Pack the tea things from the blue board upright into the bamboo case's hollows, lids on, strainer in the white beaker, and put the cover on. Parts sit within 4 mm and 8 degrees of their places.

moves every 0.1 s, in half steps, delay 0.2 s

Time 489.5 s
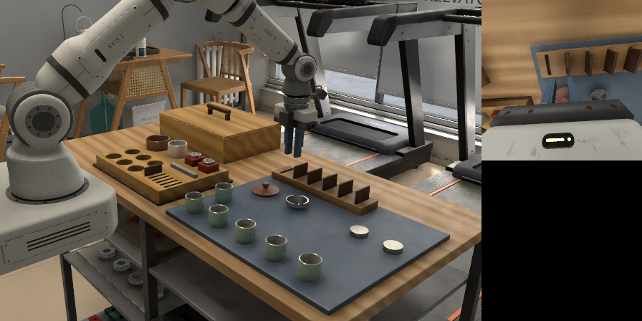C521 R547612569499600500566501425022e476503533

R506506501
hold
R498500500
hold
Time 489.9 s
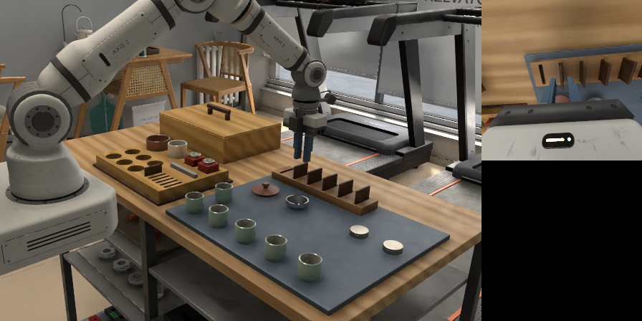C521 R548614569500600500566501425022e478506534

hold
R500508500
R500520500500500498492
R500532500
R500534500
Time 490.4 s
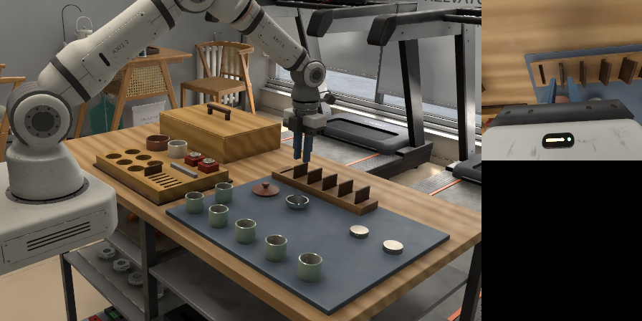C521 R549616569500600500566500425022e478507534

R500528498
R500516500
R498506500
hold
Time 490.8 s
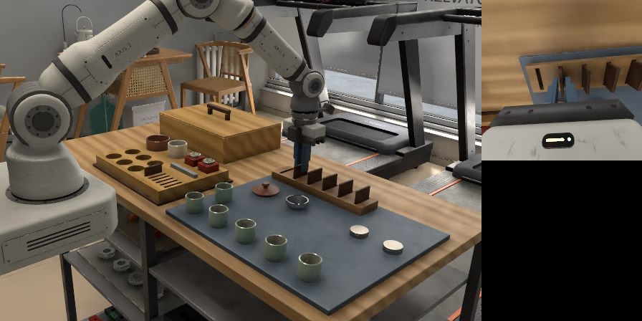C521 R549622569501600500566500425014e480510535

hold
hold
R500498500500502500486
hold
R500500500500500500500
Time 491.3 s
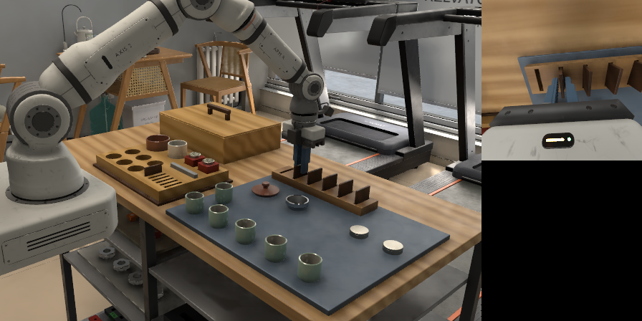C521 R548622569501600500565500424012e480510535

hold
hold
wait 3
R500482500
R500462500
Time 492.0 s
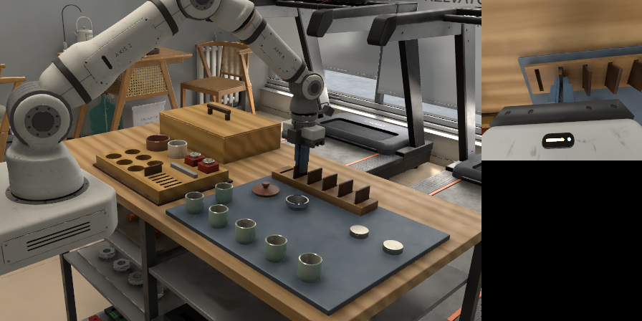C521 R548622569501600500565500424005e480510535

R498444498
R492440499
R467446498
R436458495
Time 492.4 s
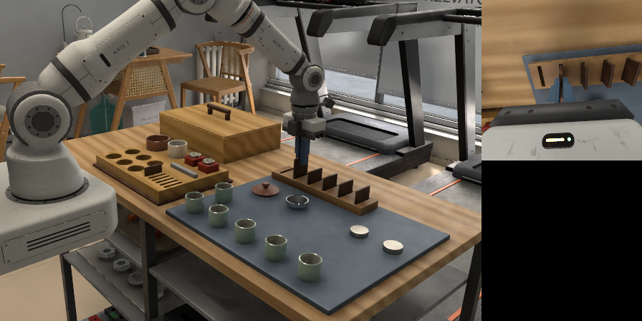C521 R548612569501600500565500424005e477504534

R410470494
R395480494
R389488493
R389494493
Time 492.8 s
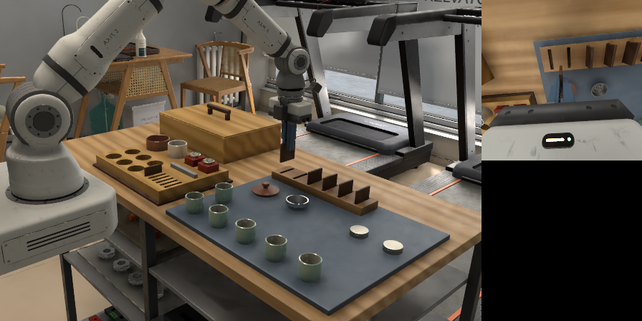C521 R530605568501600500565500424005e464491531

R387498494
R387498494
R387498494
R389500491
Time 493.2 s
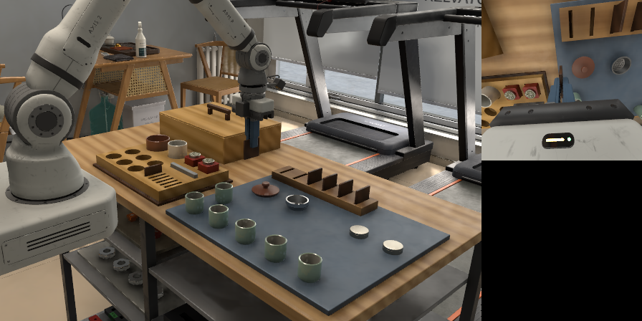C521 R506604566501600500565499424005e450481528

R389500493
R389502493500500502500
R389504493
R389510493
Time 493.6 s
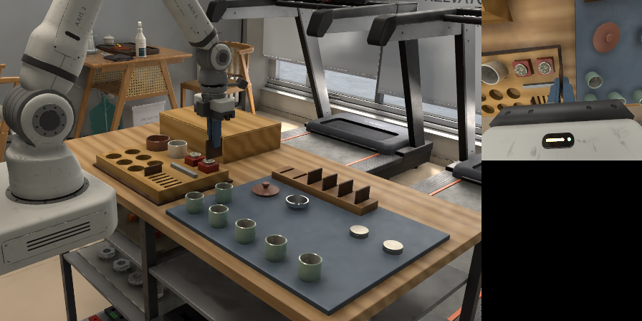C521 R481605565501600500565500424005e437474525

R393520495
R402528495
R430536496
R461540497
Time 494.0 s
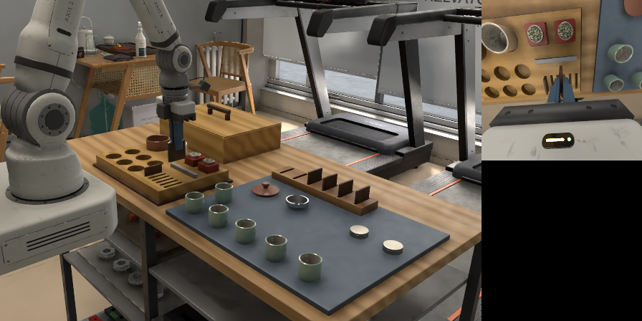C521 R461608564501600500565500424005e427472525

R484532499
R496518501500500502500
hold
R502502500
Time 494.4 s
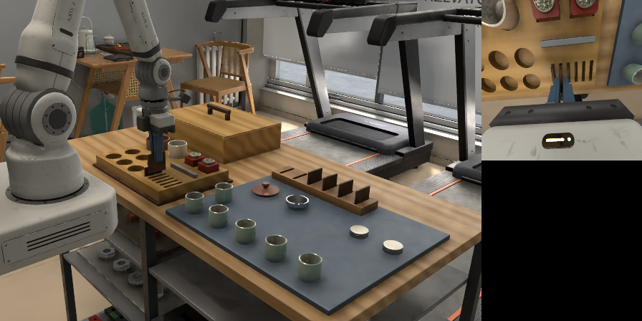C521 R453615563500600500565500424005e429473530

hold
hold
R500500500
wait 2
R500502500
R500504500
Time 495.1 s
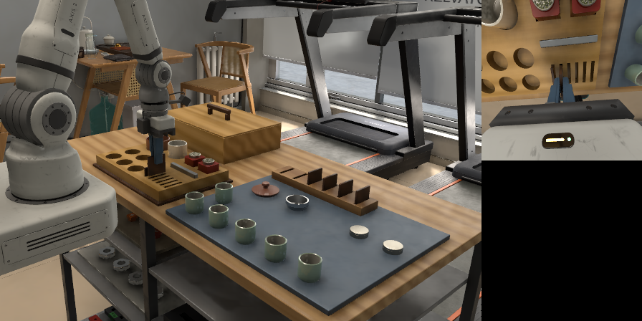C521 R453616563500600500565501424005e429474530

R500506500500498500500
R500508498
R500510498
R500512500
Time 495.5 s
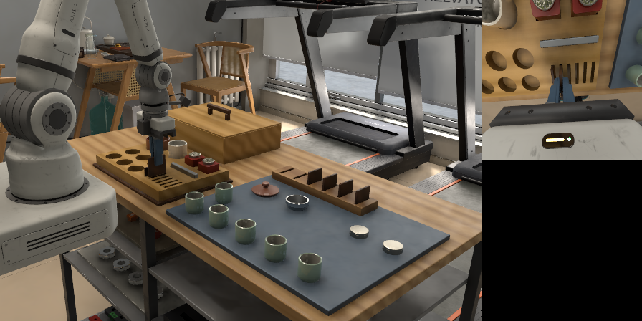C521 R453617563500600500566501425005e430474531

R500510500
R500510500
R500510500
R500510500
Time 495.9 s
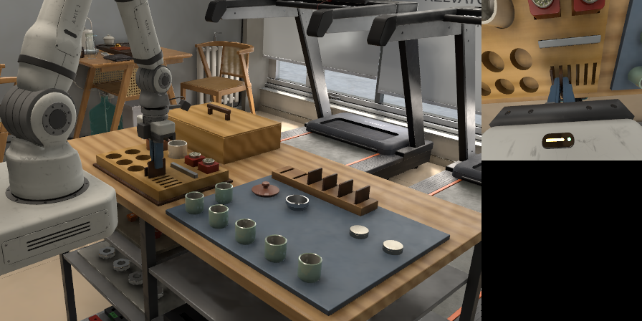C521 R453620563500600500566501425005e431476533

R500510500
R500510500
R500510500
R500510500
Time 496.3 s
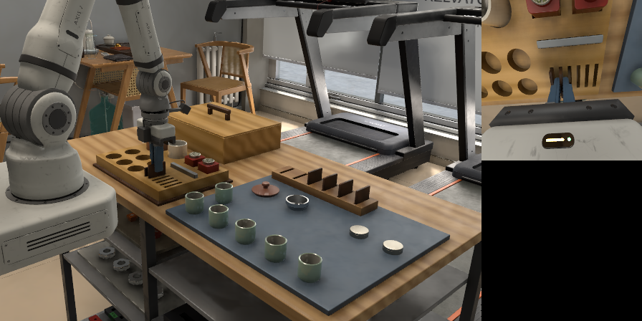C521 R453622563500600500566501425005e433477535

R498510500
R500508500
R500506500
R500504498
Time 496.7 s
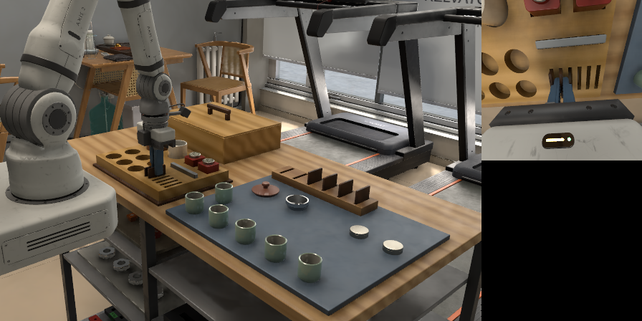C521 R453624563500600500566500425005e434478537

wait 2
R500502500
R500502500500500500510
R500502500500500500505
hold
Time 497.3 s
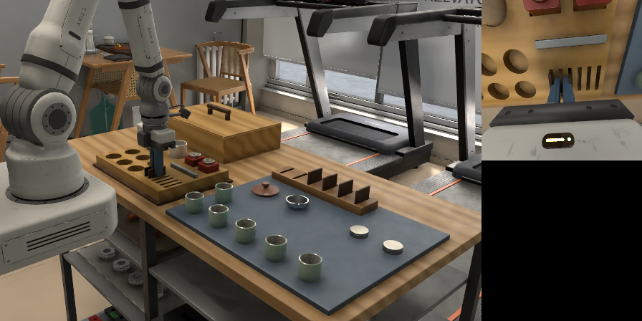C521 R453624563500600501566501425005e434478538

hold
hold
hold
hold
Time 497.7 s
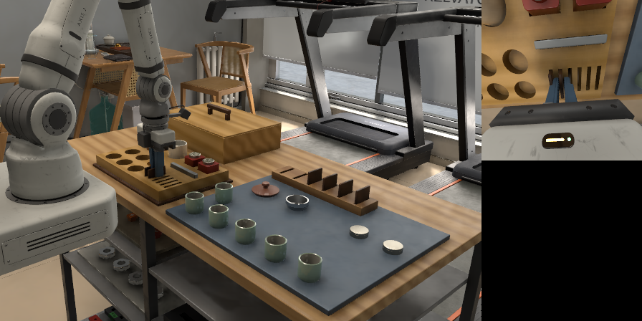C521 R453625563500600501566501425010e435479538

hold
hold
hold
hold
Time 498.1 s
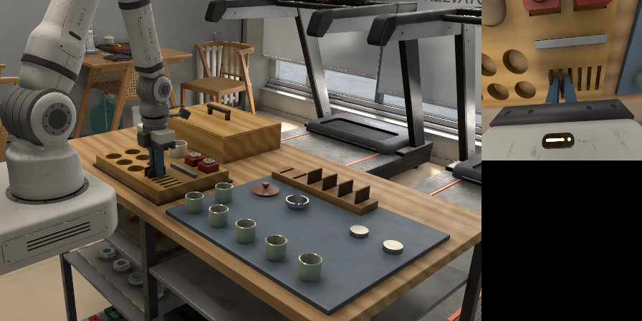C521 R453625563500600501566501425010e435478538

hold
hold
hold
hold
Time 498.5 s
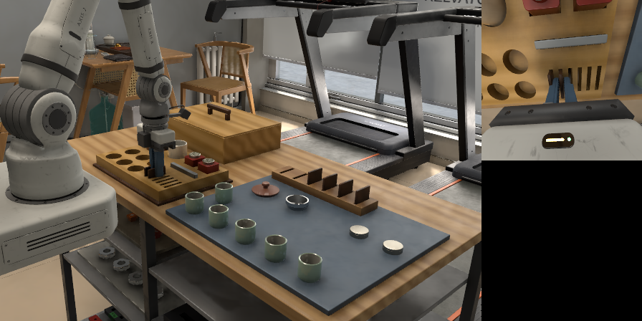C521 R453625563500600501566501425010e435478538

hold
R500482500
R500464500
R500450498
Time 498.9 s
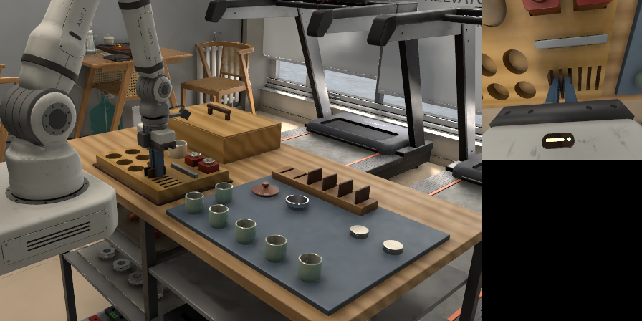C521 R453623563500600501566501425010e434478537

R506448499
R528456499
R553466499498500500512
R581476498
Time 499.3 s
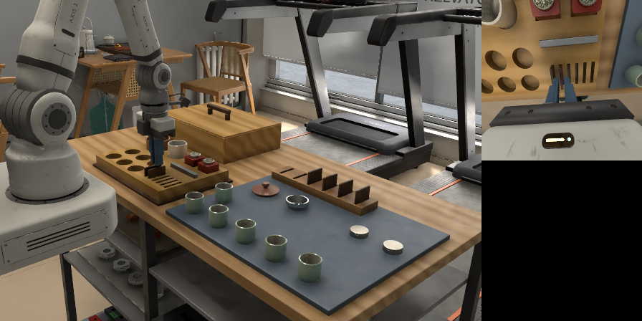C521 R454614563500600501566501425010e429473528

R599484499
R607492497
R607496495
R607498495
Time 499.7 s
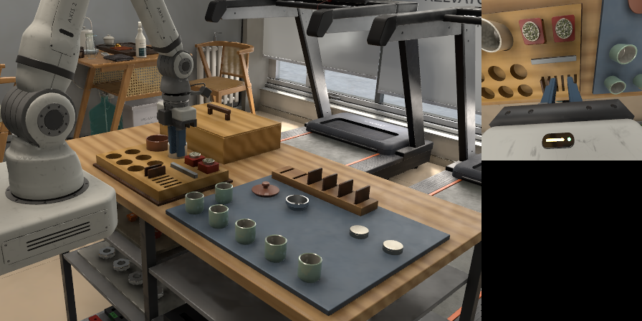C521 R475609563499600500566501425022e436475526

R607498495
R607500497
R607500497
R607500497
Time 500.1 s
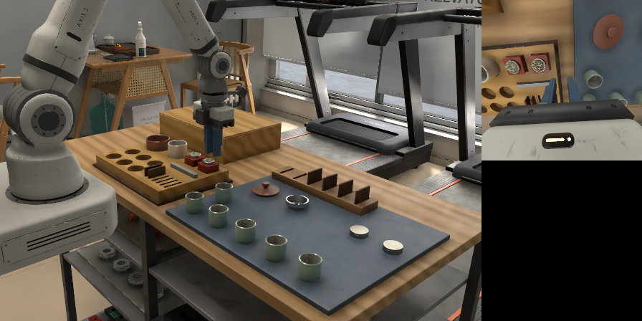C521 R496609562499600500566501425022e449480527

R607500497
R607500497
R607500495
R607502495
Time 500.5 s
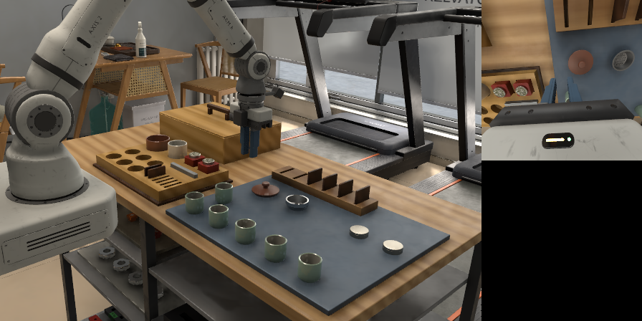C521 R522609561499600500566500425022e461488528

R607504495
R603508496
R597514497
R573520499
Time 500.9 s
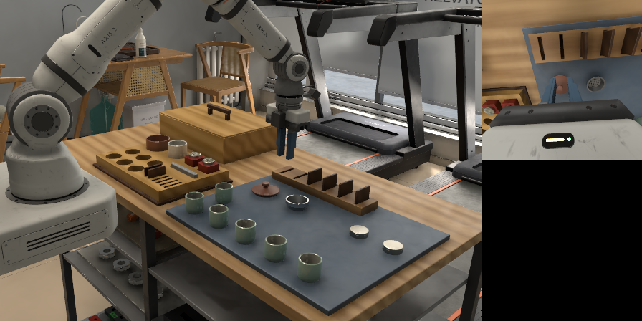C521 R542609560499600500566500425022e475499529

R548522497
R522516498502502498500
hold
R500502500
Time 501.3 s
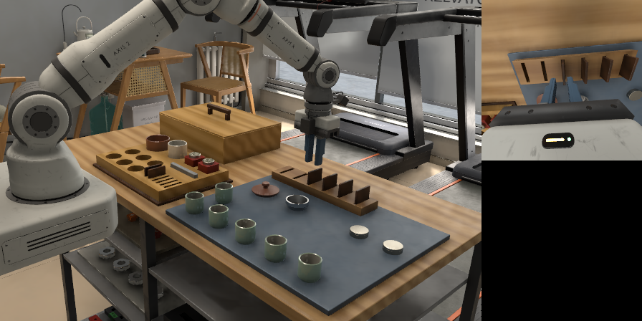C521 R556613559499600500566500425022e482508529

hold
hold
hold
R498508500
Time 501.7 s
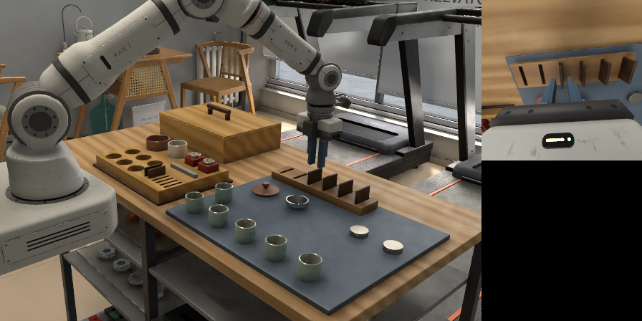C521 R557614559500600501565500424022e482509529

R498520500498498500492
R500532500
R502534500500500500500
R500528500
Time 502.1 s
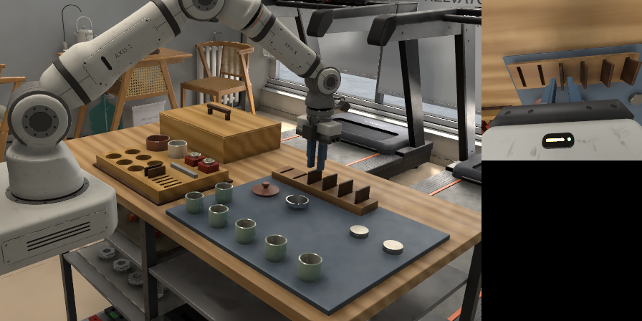C521 R557618559500600500566500425021e483511530

R498516500
hold
R500500500
hold
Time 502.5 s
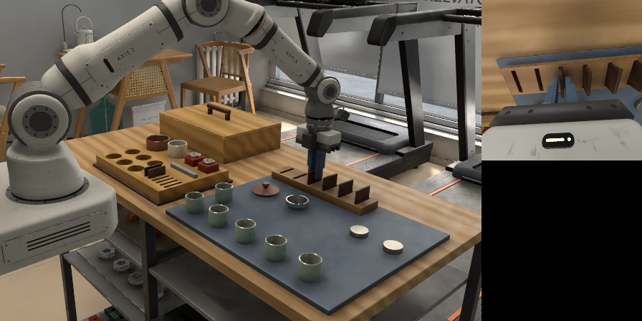C521 R557622559500600500566500425014e485513530

hold
R500500500500500500486
hold
hold
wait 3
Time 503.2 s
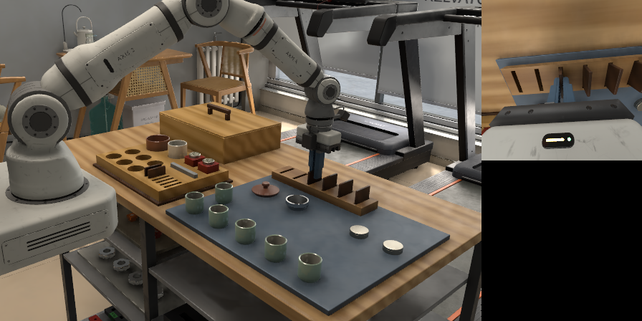C521 R557622559500600500566500425005e485513530

R500482500
R500466500
R498452498
R494452499
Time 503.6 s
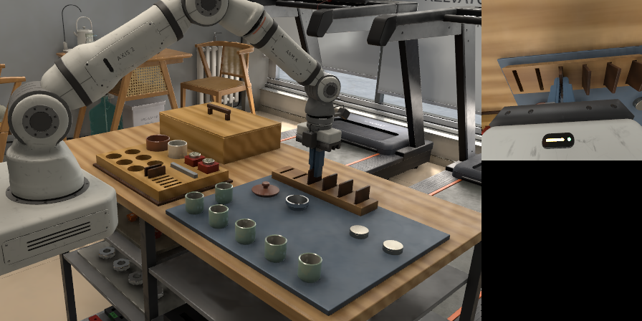C521 R557617559500600500566500425005e484511530

R474458501
R447468501
R421478500
R404486499
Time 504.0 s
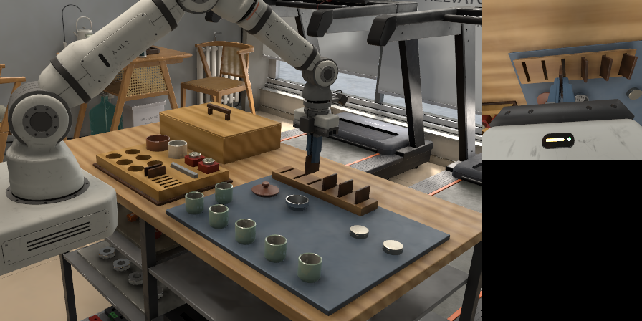C521 R549609559500600500566500425005e478503529

R396492500
R394494501
R394496501
R394498501
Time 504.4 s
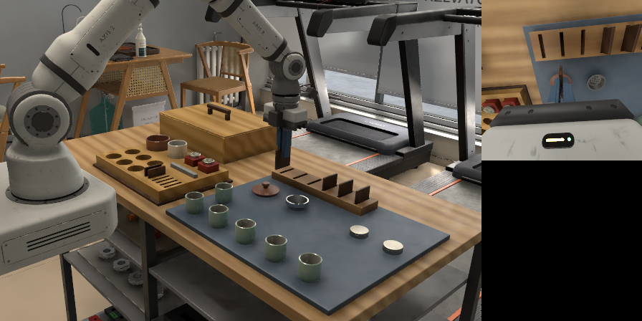C521 R529608560501600500566500425005e465490528

R396500498
R396500498
R394498501
R394498501
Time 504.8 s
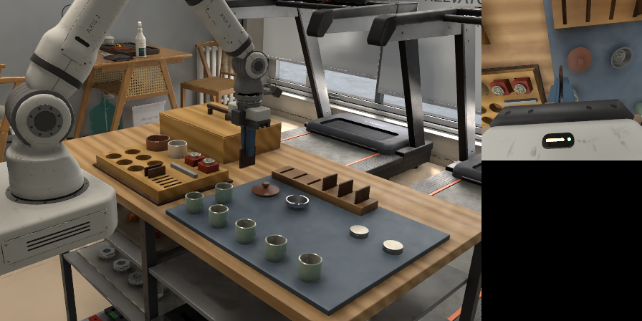C521 R507608559501600500566500425005e452482526

R394500501
R396502500
R396504500
R396506500
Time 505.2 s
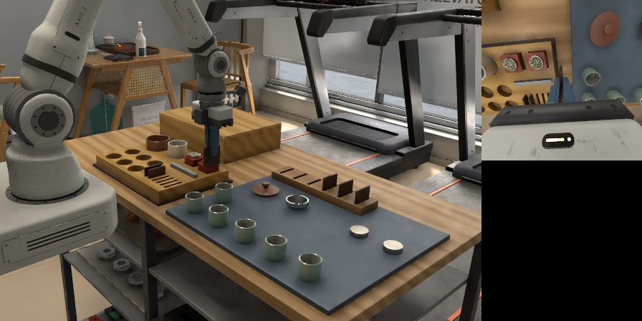C521 R481608560501600500566500425005e440475525

R398510500
R407516500
R431524500
R457528499
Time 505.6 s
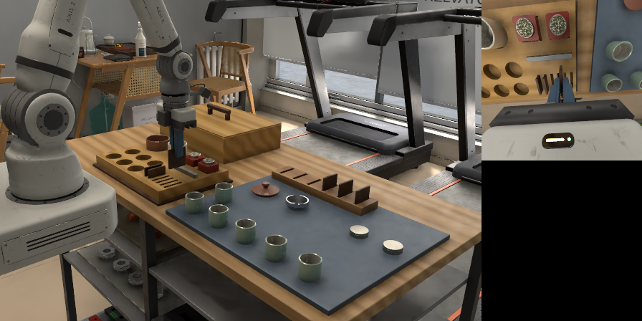C521 R462610560501600500566500425005e430472525

R480522500
R494514501
R500508500
hold
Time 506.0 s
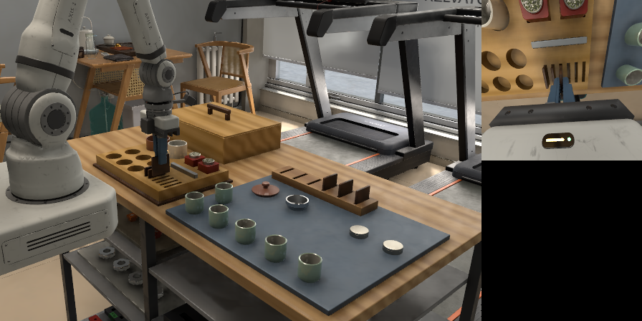C521 R456615560500600500566500425005e430473528

R500500500
hold
R500500500
hold
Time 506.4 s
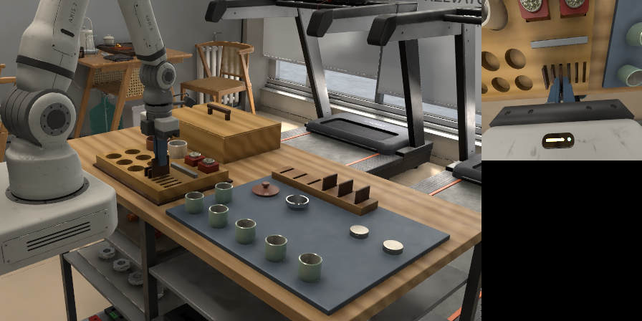C521 R456616560500600500566500425005e430474528

hold
R500502500
R500504500502502500500
R500506500
R498508498500500500500
R500510500
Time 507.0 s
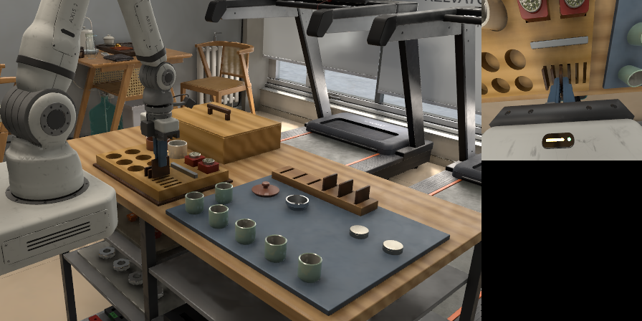C521 R456617560500600501565501424005e431474529

R500510500
R500510500
R500510500
R500510500
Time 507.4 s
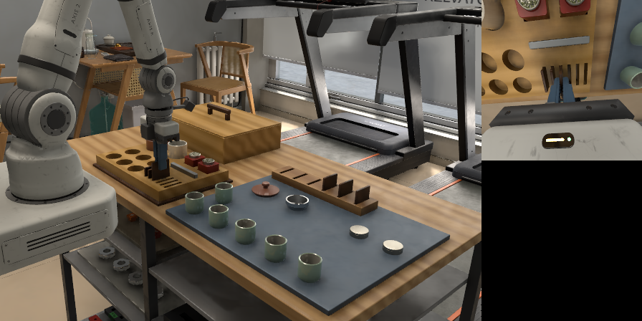C521 R456619560500600501565500424005e433475531

R500510500
R500510500
R500510500
R500510500
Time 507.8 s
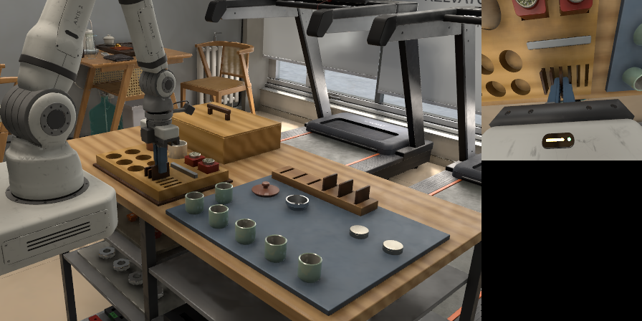C521 R456621560500600501565500424005e434476533

R500510500
R500510500
R500510500
R500506500
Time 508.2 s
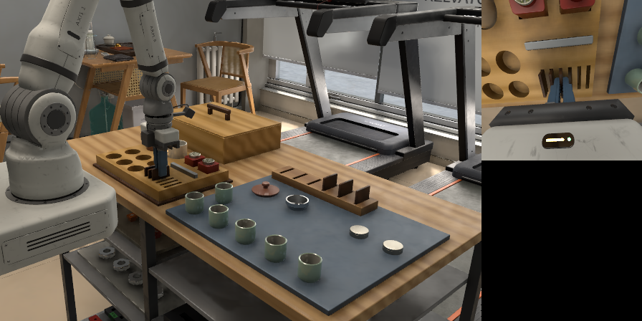C521 R456624560500600501565500424005e436478535

R500504500
hold
hold
hold
